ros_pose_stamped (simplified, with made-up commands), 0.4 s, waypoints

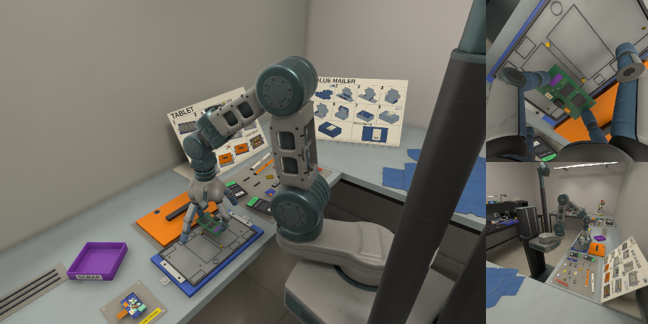R 453 191 876, 0 0 -100, 99 15 0, 78, tips 0 -48 157, 103 0 153, 0 49 157, -103 0 153. Base. Camera -138 514 1473, 68 -52 -52, -63 -78 -4
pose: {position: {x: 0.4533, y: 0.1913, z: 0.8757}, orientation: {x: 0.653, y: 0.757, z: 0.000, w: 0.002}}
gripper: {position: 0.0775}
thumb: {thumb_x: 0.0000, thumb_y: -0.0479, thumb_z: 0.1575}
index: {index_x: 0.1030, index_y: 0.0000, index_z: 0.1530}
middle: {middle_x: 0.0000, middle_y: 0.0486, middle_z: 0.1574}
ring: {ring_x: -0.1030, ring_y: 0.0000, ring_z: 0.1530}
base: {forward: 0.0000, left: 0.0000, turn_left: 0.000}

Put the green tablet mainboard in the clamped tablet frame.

pose: {position: {x: 0.4158, y: 0.2802, z: 0.8744}, orientation: {x: 0.649, y: 0.761, z: 0.002, w: 0.000}}
gripper: {position: 0.0624}
thumb: {thumb_x: 0.0000, thumb_y: -0.0419, thumb_z: 0.1557}
index: {index_x: 0.1027, index_y: 0.0000, index_z: 0.1532}
middle: {middle_x: 0.0000, middle_y: 0.0396, middle_z: 0.1556}
ring: {ring_x: -0.1027, ring_y: 0.0000, ring_z: 0.1531}
base: {forward: 0.0002, left: 0.0000, turn_left: 0.001}
